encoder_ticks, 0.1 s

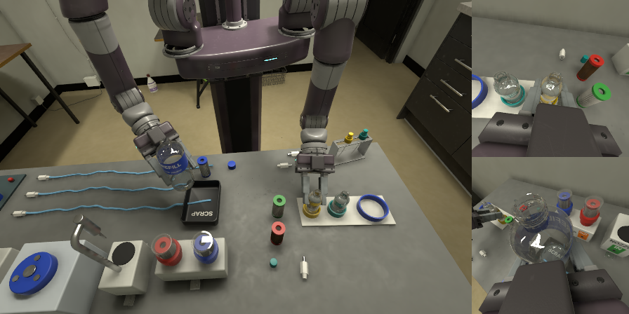R joints 34 22 57 99 -66 -55 3, 442 -246 176, 72 42 -56, 50 -86 -1, 62. L joints -10 52 49 81 -7 -60 -1, 535 85 66, 81 -24 -54, -29 -96 0, 33. Torso joints 802. Base. Camera 793 -141 596, -66 7 -75, 19 98 -7
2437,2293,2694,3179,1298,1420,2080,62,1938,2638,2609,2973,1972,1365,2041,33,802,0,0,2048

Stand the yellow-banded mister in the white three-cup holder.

2437,2293,2694,3180,1298,1420,2080,53,1938,2653,2609,2961,1972,1362,2041,0,802,0,0,2048
